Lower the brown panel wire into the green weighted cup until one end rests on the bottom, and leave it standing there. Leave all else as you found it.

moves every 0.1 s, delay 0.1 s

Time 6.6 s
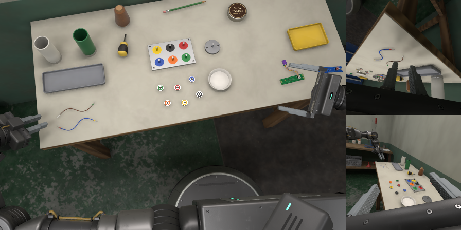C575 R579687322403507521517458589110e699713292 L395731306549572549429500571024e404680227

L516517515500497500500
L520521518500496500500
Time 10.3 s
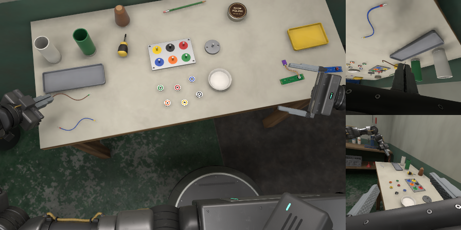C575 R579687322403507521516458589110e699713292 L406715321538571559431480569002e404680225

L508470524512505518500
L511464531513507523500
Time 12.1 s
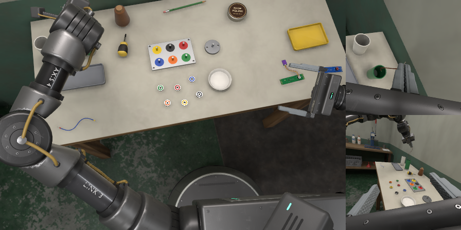C575 R579687322403507521517458589110e699713292 L425679376456562565547454575002e432633274

L500500500499500501500
hold
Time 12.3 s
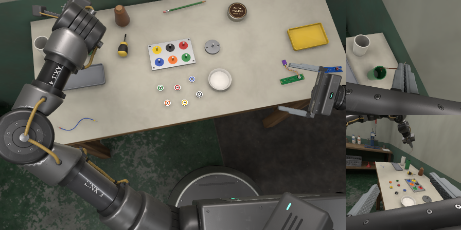C575 R579687323403507521517458589110e699713292 L425679376455562565548455576002e433633275

hold
hold
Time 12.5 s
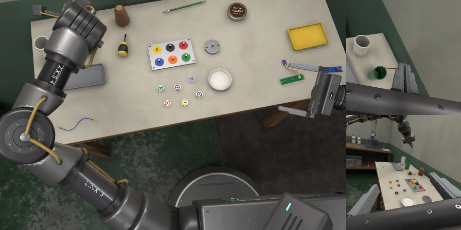C575 R579687322403507521517458589110e699713292 L425679376455562564548456576002e433632276

hold
hold
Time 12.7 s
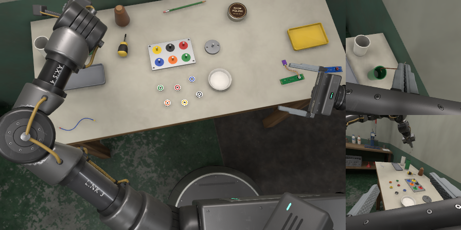C575 R579687323403507521517458589110e699713292 L425679376455562564548456576002e433632276

hold
L500504500
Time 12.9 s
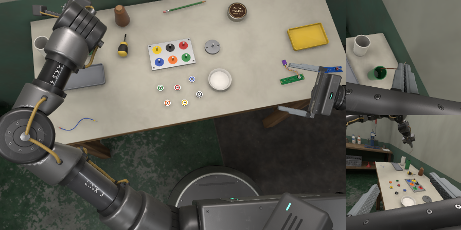C575 R579687322403507521517458589110e699713292 L425679376455562564548456576002e433632276

L500510500
L500521500
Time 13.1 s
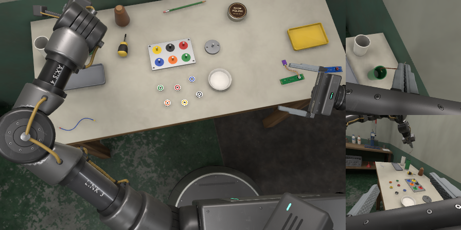C575 R579687322403507521517458589110e699713292 L425680376455562564548456576002e433633276

L501530501
L502538502e492519506
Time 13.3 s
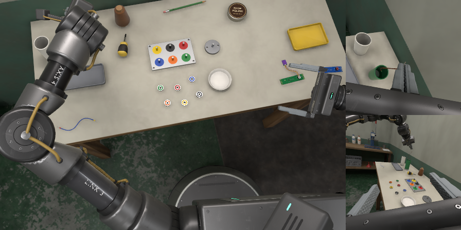C575 R579687322403507521517458589110e699713292 L426685376455562564548456576002e433634276

L501541502e492521507
L500541501e494518507
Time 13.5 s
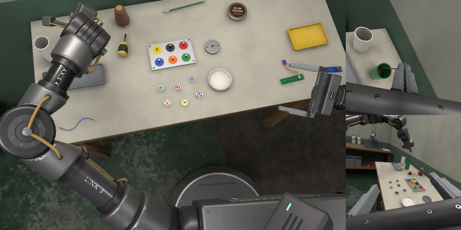C575 R579687322403507521517458589110e699713292 L426693377455562564548456576002e432637278

L500537500e499509506
L501530499e501506505
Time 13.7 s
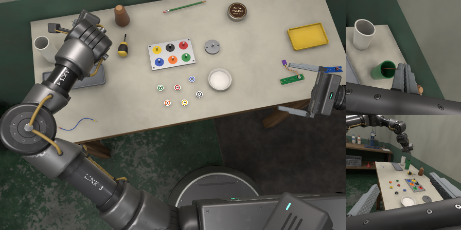C575 R579687323403507521516458589110e699713292 L426701377455562564547456576002e430641279

L501522499
L501514500
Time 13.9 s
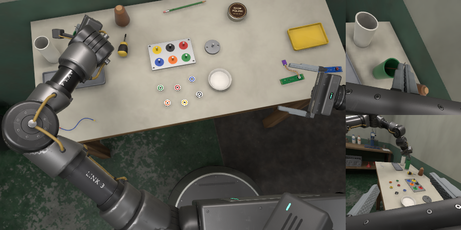C575 R579687322403507521517458589110e699713292 L426707377455562564548456576002e431642280

L500507500
hold
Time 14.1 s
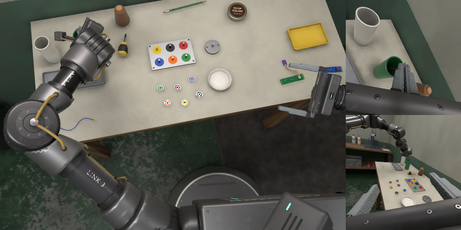C575 R579687323403507521517458589110e699713292 L426709377455562564548456576002e430644281

hold
L500500500
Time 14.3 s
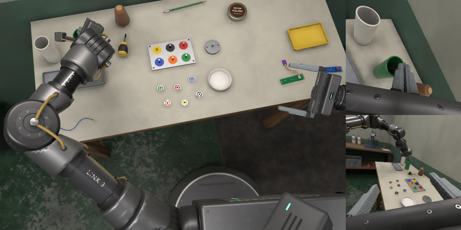C575 R579687322403507521516458589110e699713292 L426710377455562564548455576002e430644281

hold
hold
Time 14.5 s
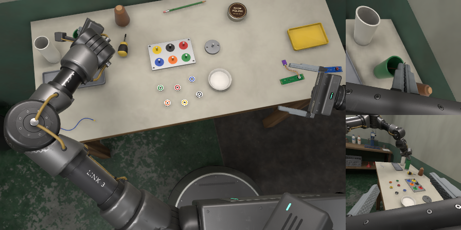C575 R579687322403507521517458589110e699713292 L426710377455562564548456576002e430644281

hold
L500500500500500500520
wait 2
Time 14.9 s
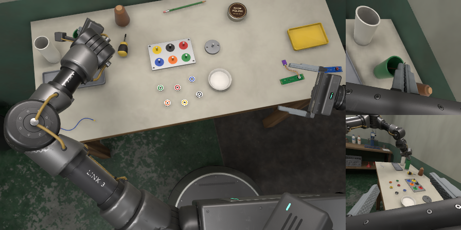C575 R579687322403507521517458589110e699713292 L426710377455562564548456576002e430644281

hold
hold
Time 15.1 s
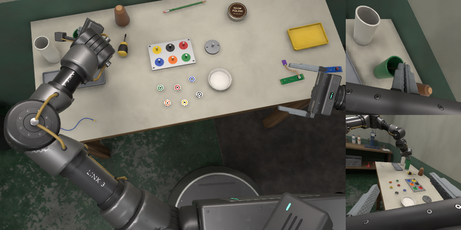C575 R579687322403507521517458589110e699713292 L426710377455562564548456576002e430644281

hold
hold
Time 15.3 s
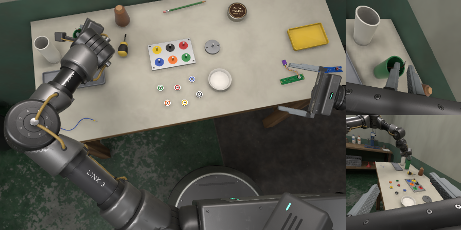C575 R579687322403507521517458589110e699713292 L426710377455562564548456576022e430644281

hold
L501496498
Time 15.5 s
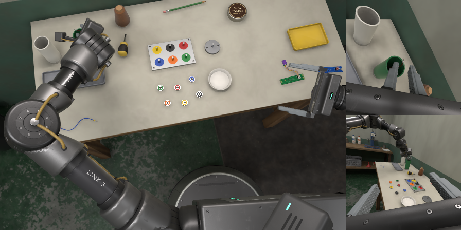C575 R579687322403507521517458589110e699713292 L426710377455562564548456576022e430644281

L503489495
L507478489500500500523
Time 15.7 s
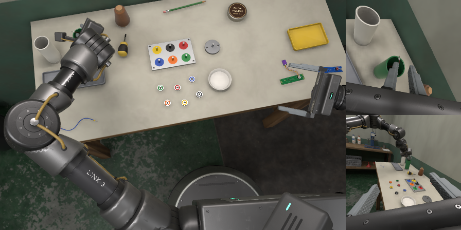C575 R579687323403507521517458589110e699713292 L426710377455562564548456576022e430644281

L512465483
L514457479500500500540e501477483
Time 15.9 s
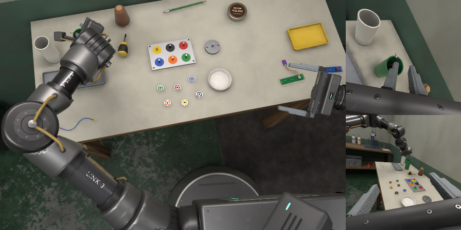C575 R579687323403507521516458589110e699713292 L427706375455562564548456576022e431641279

L515456478500500500540
L513463481500500500540
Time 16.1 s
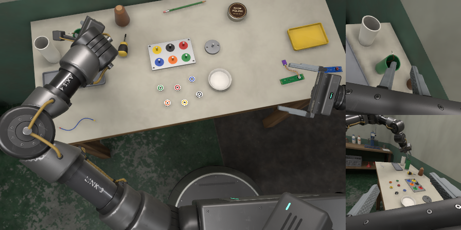C575 R579687322403507521516458589110e699713292 L430697371455562565548455576038e431636276

L509474486500500500540
L505486493500500500540
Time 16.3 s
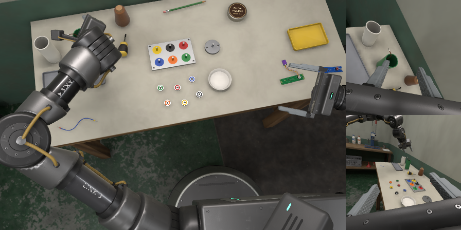C575 R579687322403507521516458589110e699713292 L433689367455562565548455575067e432632273

L502495497500500500528
hold
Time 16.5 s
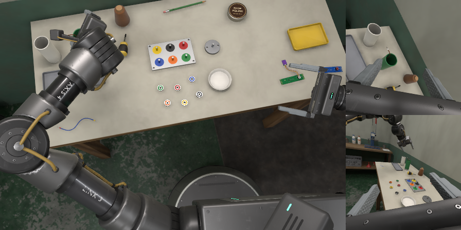C575 R579687322403507521517458589110e699713292 L434686365455562565548455575096e432630271

L500500500
hold
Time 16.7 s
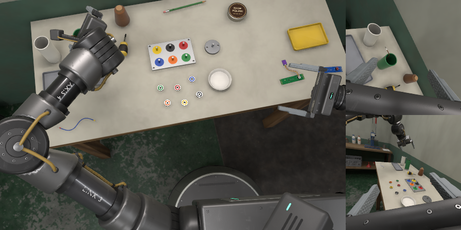C575 R579687322403507521516458589110e699713292 L434686365456562565548455575110e432630271

hold
hold
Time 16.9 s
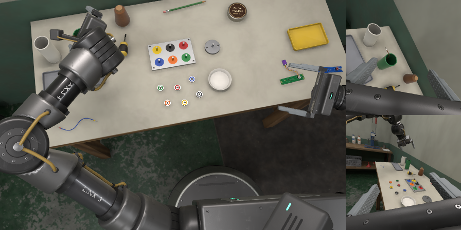C575 R579687322403507521516458589110e699713292 L434686365455562565548455575110e432630271

hold
hold
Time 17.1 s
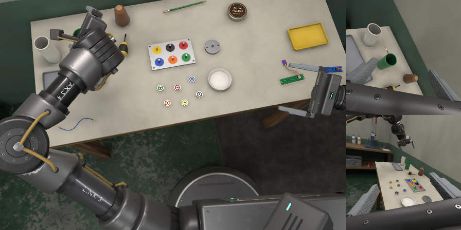C575 R579687322403507521516458589110e699713292 L434686365455562565548455575110e432630271

hold
hold
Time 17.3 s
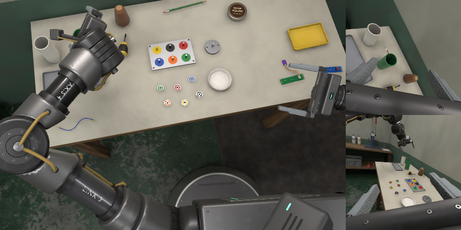C575 R579687322403507521516458589110e699713292 L434686365455562565548455575110e432630271

hold
hold
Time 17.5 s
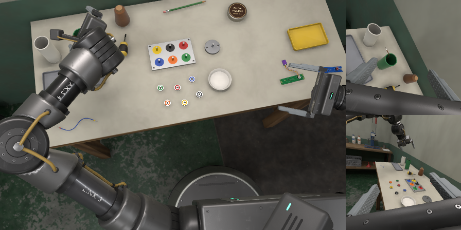C575 R579687322403507521517458589110e699713292 L434686365455562565548455575110e432630271

hold
hold
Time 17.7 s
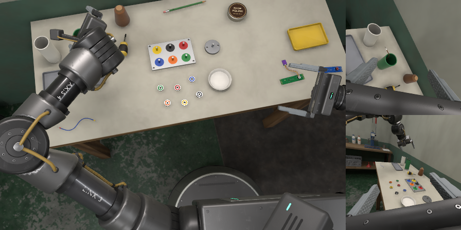C575 R579687322403507521517458589110e699713292 L434686365455562565548455575110e432630271

done
